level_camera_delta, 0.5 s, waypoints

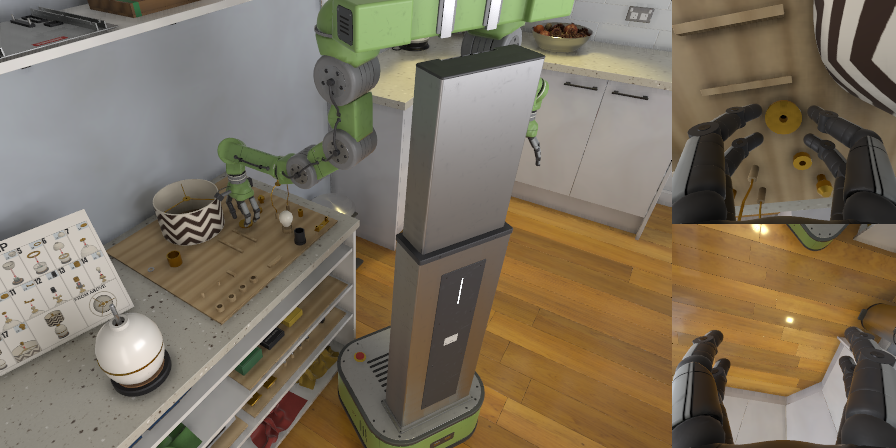R 622 834 1456, 0 100 0, -94 0 34, 126, tips 18 -74 147, 18 74 147, -18 74 147, -18 -74 147. L -335 930 1259, 0 100 0, -71 0 71, 48, tips 18 32 147, 18 -31 147, -18 -32 147, -18 32 147. Base. Camera 1734, -2 61 79, 100 3 0

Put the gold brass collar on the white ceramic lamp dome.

R500500500500500500500i500500500m500500500r500500500 L500519500500500500501t500500500i500500500m500500500r500500500 B500500500
